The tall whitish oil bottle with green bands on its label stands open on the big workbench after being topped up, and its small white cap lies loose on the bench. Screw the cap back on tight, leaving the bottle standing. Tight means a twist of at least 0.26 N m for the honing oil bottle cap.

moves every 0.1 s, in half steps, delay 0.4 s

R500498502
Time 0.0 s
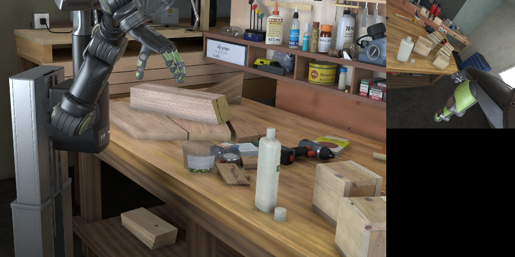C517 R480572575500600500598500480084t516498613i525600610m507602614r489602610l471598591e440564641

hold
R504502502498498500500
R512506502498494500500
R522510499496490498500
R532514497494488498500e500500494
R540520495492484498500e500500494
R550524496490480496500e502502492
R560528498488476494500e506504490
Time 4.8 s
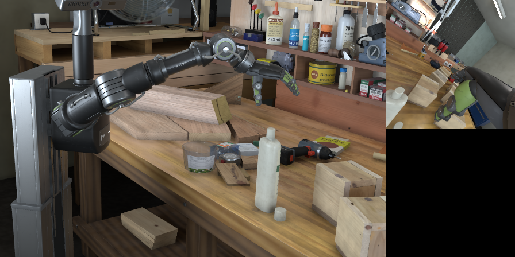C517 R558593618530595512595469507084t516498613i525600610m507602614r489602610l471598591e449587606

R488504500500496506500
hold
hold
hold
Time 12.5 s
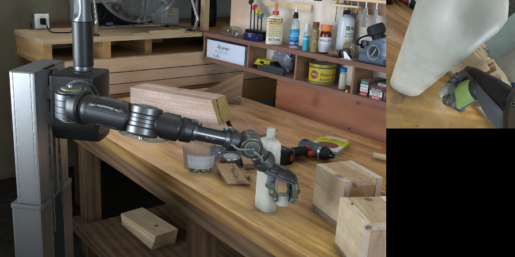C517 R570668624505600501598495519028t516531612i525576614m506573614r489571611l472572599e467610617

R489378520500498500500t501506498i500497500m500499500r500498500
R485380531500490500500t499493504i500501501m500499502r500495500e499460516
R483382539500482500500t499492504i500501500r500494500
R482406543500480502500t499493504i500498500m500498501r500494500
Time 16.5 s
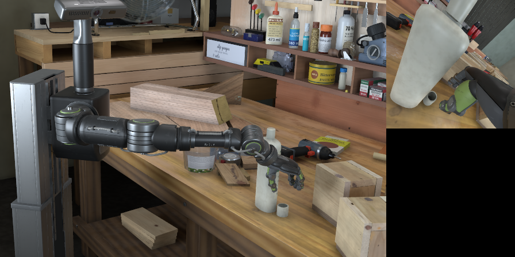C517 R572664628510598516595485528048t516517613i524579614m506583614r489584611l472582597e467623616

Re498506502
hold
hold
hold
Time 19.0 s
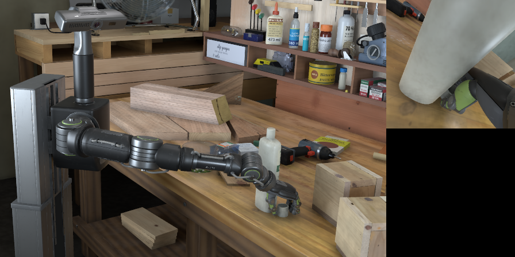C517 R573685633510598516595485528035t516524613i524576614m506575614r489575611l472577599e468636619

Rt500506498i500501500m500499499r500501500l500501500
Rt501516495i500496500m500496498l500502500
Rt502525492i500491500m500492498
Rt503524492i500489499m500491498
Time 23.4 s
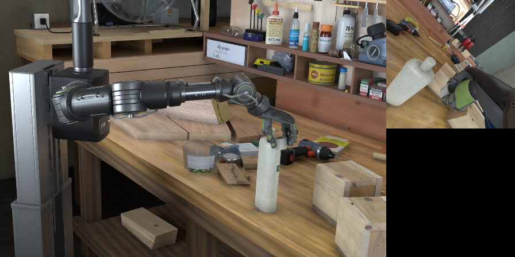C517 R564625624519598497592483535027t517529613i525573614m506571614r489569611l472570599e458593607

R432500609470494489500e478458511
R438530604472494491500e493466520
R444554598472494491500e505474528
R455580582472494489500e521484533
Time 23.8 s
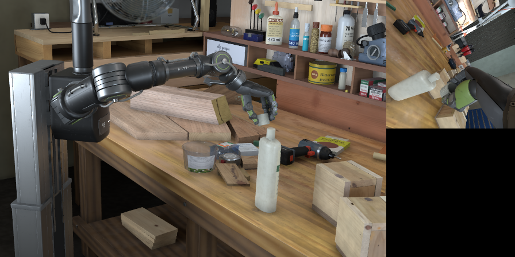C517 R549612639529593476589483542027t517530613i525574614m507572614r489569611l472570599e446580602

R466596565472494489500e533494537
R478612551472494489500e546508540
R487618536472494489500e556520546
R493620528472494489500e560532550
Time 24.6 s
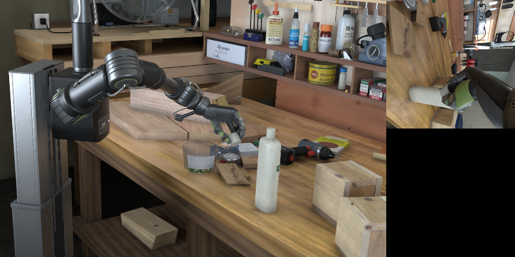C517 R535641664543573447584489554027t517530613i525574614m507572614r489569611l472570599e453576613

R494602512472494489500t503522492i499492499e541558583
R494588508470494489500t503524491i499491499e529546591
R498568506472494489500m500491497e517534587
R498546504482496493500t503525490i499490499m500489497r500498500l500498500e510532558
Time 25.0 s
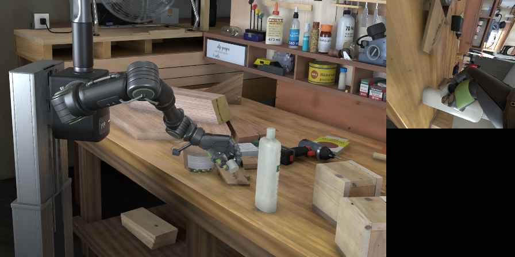C517 R535665667551557436581494558028t517529613i525574614m507571614r489569611l472570599e466586625

R498528502t503523492i499491499
R498512500t503520493i499492499m500490498
R498506498500500500500t502515496i500495500m500493499
R498500500t501507499i500499500m500498500
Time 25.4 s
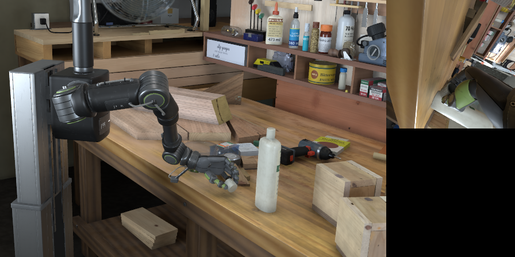C517 R534682669558539428578500563027t517529613i525573614m506571614r489569611l472570599e473597645

Rt500501500i500502500m500502500r500501500l500501500
Rt500501499i500503500m500503499r500502500l500502500
Rt500500499i500503500m500503499r500503500l500503500
Rt500500499i500504500m500503500r500504500l500504500
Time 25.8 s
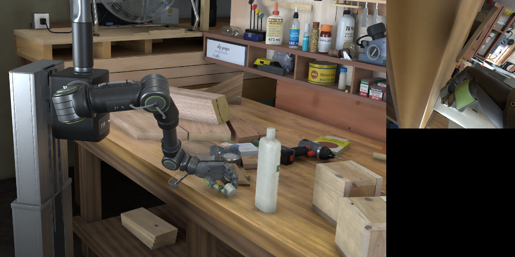C517 R534684669558538428578500563027t516527614i525572614m506569615r489567611l472568599e473599646

Rt500496499i500507500m500506500r500507500l500506499
Rt501491499i500513499m500510500r500511500l500508499
Rt500491500i500511499r500511500
Rt500495500i500505499r500508500l500506499
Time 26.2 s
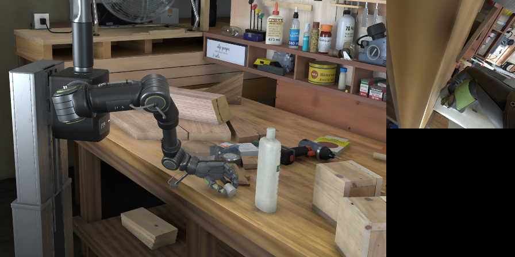C517 R534684669558538428578500563033t516525613i525574614m506573614r489570611l472571599e473599646

Ri500501500l500506499
hold
R500498500502500500500i500501500
R500496500512500510500
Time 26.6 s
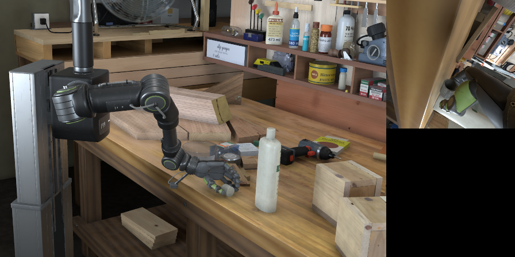C517 R534684669558538428578500563049t516517613i524583614m506582614r489581611l472578598e473599646

R500494500525502519500
R500494498531502525500
R500496500533502525500
R500496500535502525500
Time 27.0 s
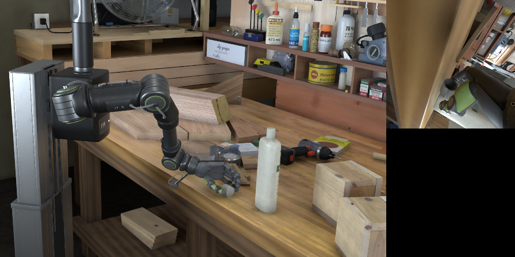C517 R534684669557541429578500563050t516517613i524583614m506583614r489583611l472582598e473598644

R502494500535502525500
R502496498535502525500
R502496498535502525500
R500498498535502525500
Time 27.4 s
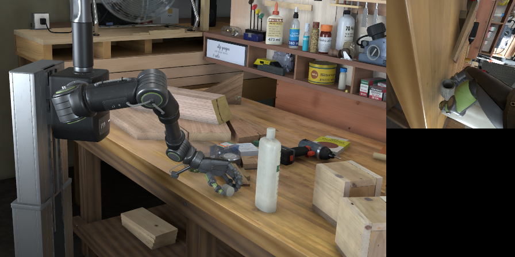C517 R534684669547565440579499561050t516517613i524583614m506583614r489583611l472582598e471593635

R500498498533502525500
R502498498533502525500
R502498498533502527500
R500500498535502527500
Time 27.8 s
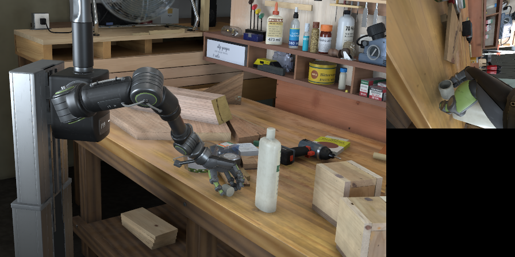C517 R534684669533585458580499560050t516517613i524583614m506583614r489583611l472582598e468590626

R500500498533500525500
R500500500531500523500
R500500502527502519500e508452602
R506496502525504515500e508464618
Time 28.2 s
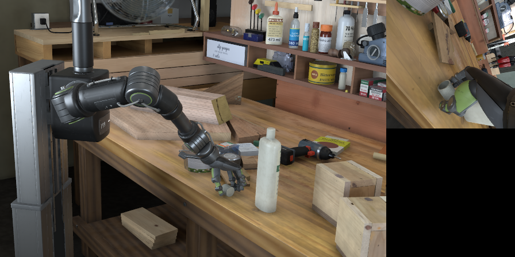C517 R534685669518595476581500559050t516517613i524583614m506583614r489583611l472582598e466589622

R502498500527502519500
R502498500529502521500
R498500498521502517500
hold
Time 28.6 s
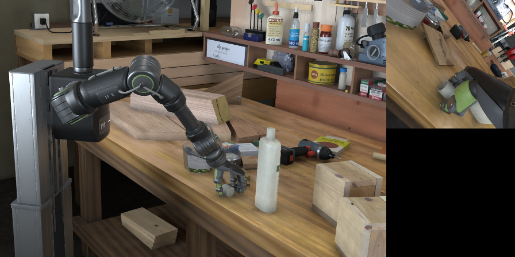C517 R534685669502600498582499558050t516517613i524583614m506583614r489583611l472582598e466581637

hold
hold
R492500506500502500500
R488502508
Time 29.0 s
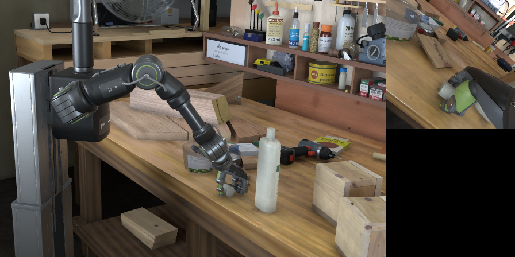C517 R535685669492599512582500557050t516517613i524583614m506583614r489583611l472582598e468583644

R490500508500502500500
R494500504
hold
Rt500503500i500497500m501497500r500498500l500497501
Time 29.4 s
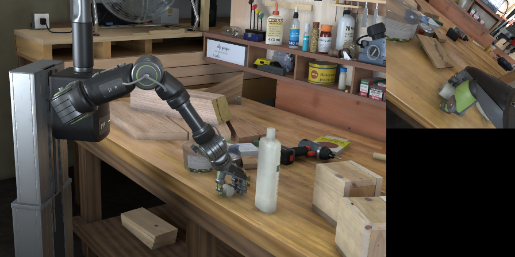C517 R534685669491599512583500556050t516517613i524583614m506583614r489583611l472582598e468583643

Rt500505500i500495500m501495500r500495500l500495501
hold
Rt500504500i500499500m500495500r500495500l500496501
Rt500503500m500495500r500495500l500497500
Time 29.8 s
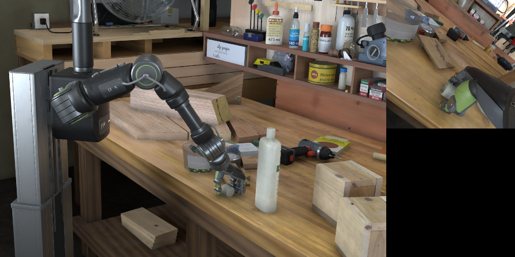C517 R533685670492599512583500556050t516517613i524583614m506583614r489583611l472582598e468582643

Rt500503500m500495500r500495500
Rt500503500i500505500m500495500r500495500l500497500
Rt500503500m500496500r500494500l501500500
Rt500503500m500496500r500495500l500502500
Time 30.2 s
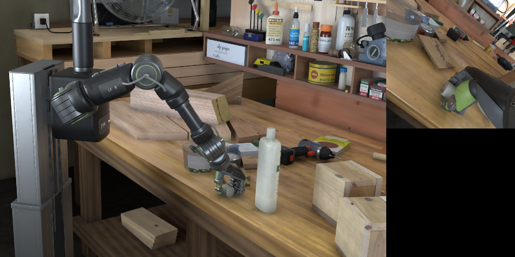C517 R533685670491599512583500556039t516522613i524579614m507576614r489577611l472576599e468582643

Rt500501500m500498500r500494500l500500501
Rt500508498i500495500r500502500
Rt501518495i500490500m500496499r500504500
Rt502525492i500487500m499494498
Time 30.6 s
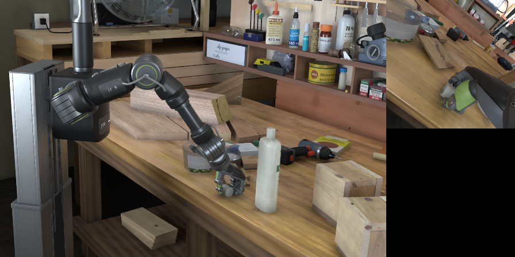C517 R533685670491599512583500556037t516525613i524583614m507572614r489570611l472574599e468582643

Rt502520493m499491497
Rt502519493i499491499m499486496r500499500l501500500
Ri499490499m500485496r500497500l500499500
Rm500485496
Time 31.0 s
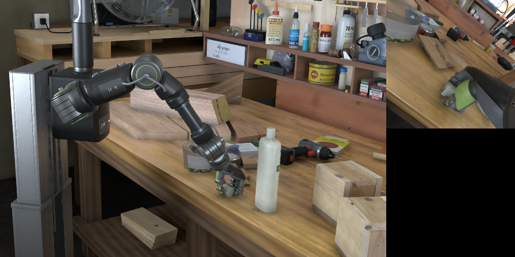C517 R533685670491599512583500556029t517531612i525577614m507574615r489572611l472572599e468582643

Rt502520493
hold
hold
R500498500
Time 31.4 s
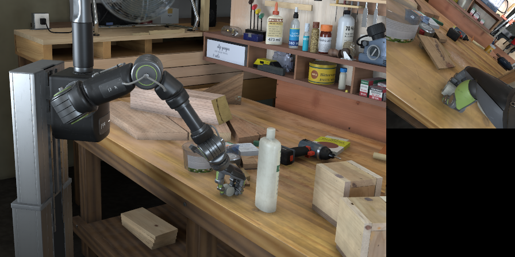C517 R533685670491599512583500556028t516531612i524576614m506573615r489571611l472571599e468582643

hold
hold
hold
R496488502486502493500
R496476504473502485500
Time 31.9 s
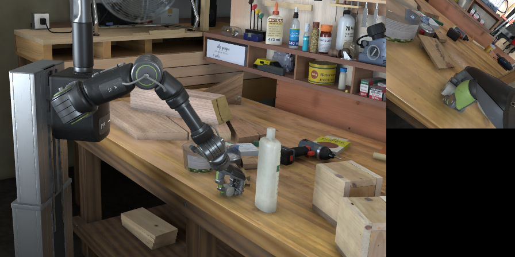C517 R533685670492599512583500556028t516530612i524575614m506573615r489569611l472571599e468582643

R494468506465502479500
R492472506463500481500e484480445
R492470504463500483500e489496424
R496468502463502481500e490496454
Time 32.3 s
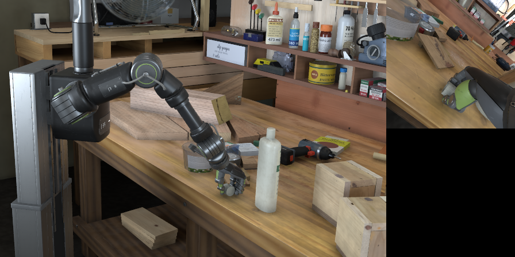C517 R533684670495600507584501555028t516530612i524575614m506573615r489569611l472571599e467581644

R500462502463502479500e490484500
R500456506463502479500
R498446506463502481500
R498434502463502481500
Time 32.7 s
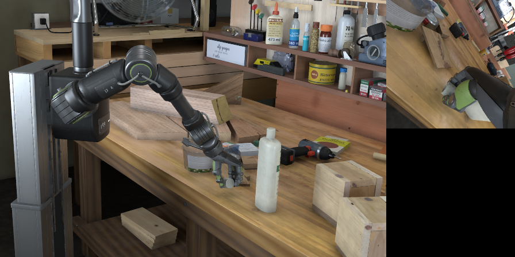C517 R532678670507598482584504554028t516530612i524575614m506573615r489569611l472571599e464576635

R500422498463502481500
R504408496463502481500
R506400496463502481500
R510396494463502481500
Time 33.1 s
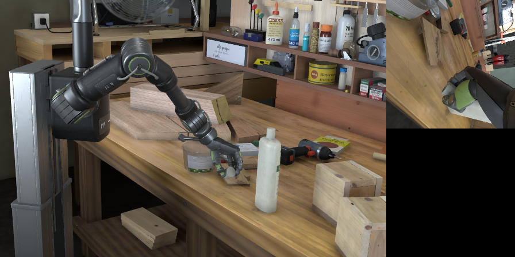C517 R533669670520589458585505552028t516530612i524575614m506573615r489569611l472571599e461572639

R512396492463502481500e463472523
R514396487463502481500e472480507
R517398483465502481500e484488491
R525400477465502481500e488492494
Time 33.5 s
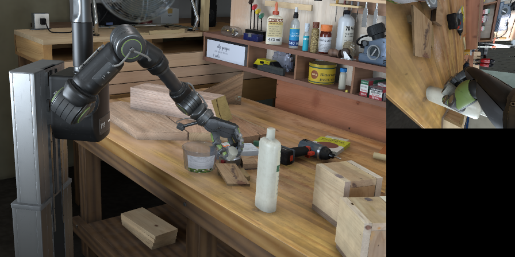C517 R534650668530572438587506549028t516530612i524575614m506573615r489569611l472571599e453563648

R537410469463502481500e496498504
R551420462463502479500e510506500
R560442452463502479500e524516501
R566462446465502481500e530524507
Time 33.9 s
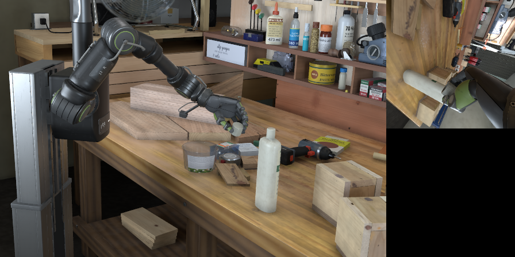C517 R538629665537550422588506547028t516530612i524575614m506573615r489569611l472571599e447558650

R564484448478500489500
R556496454
R545504462498498498500t502519494
R533506473
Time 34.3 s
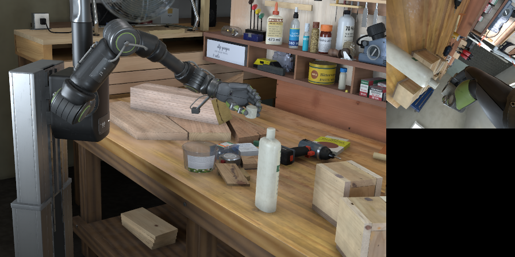C517 R548614656541524412590506544028t516530612i524575614m506573615r489569611l472571599e448559650

R517504485
Rt502520493
hold
hold
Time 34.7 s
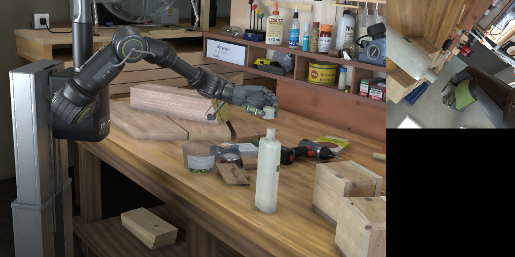C517 R559613647542516411590506543028t516530613i524575614m506573615r489569611l472571599e454564650

R498498502
R500500502
R500510504
R500522506
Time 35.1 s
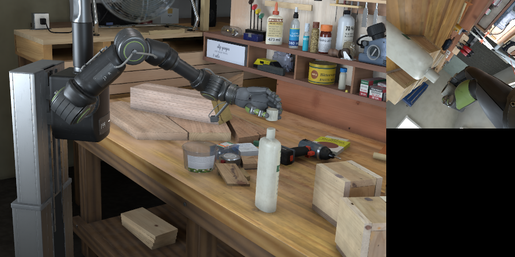C517 R561613646542516411590506544028t516530613i524575614m506572615r489569611l472571599e455565649

R500526506
R500524504
R498520502
R496518502
R498516502
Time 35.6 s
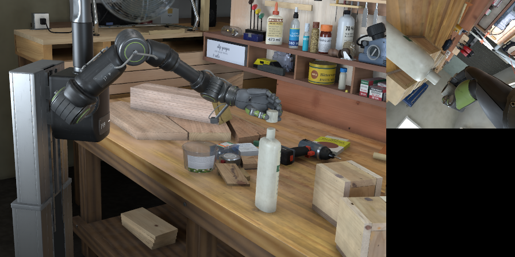C517 R561615646542516411590506544028t516530613i524575614m506572615r489569611l472571599e456566650

R498518502
R498518500
R498520500
R498518500
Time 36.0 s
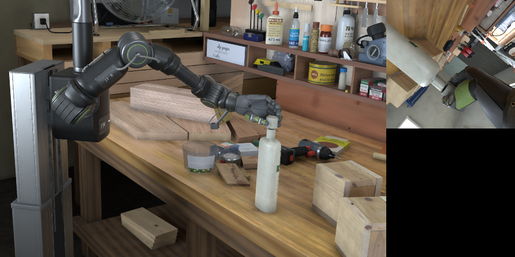C517 R561620647542516411590505544028t516530613i524575614m506572615r489569611l472571599e458568651

R498516502
hold
R498502502
hold
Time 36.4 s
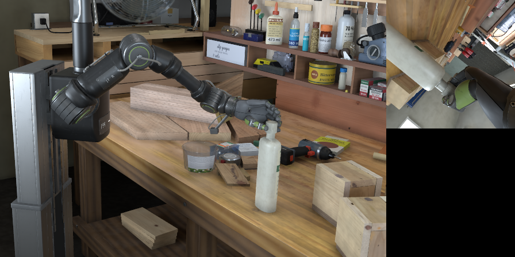C517 R561624647542516411590506544028t516530613i524575614m506572615r489569611l472571599e459570651

hold
hold
hold
hold
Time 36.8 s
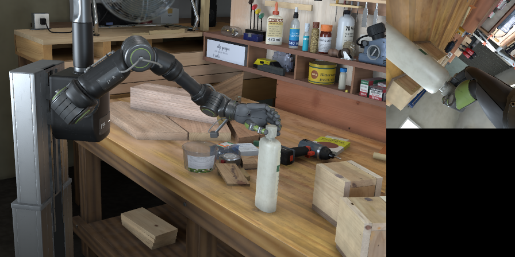C517 R561627646542516411590505544028t516530613i524575614m506572615r489569611l472571599e460571652

R498496504
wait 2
Rt500511497i500496500m500493498
Rt499500500i499500500m500499500
Rt500499500i500501500m500501500r500501500l500501500
Rt500499500i500502500m500502500r500502500l500502500
Rt500499500i500503500m500502500r500503500l500503500
Rt500498500i500503500m500503500r500504500l500503500
Rt500491500i500507500m500508500r500511500l500508499
Rt500491500i501506500m500507500l500506499
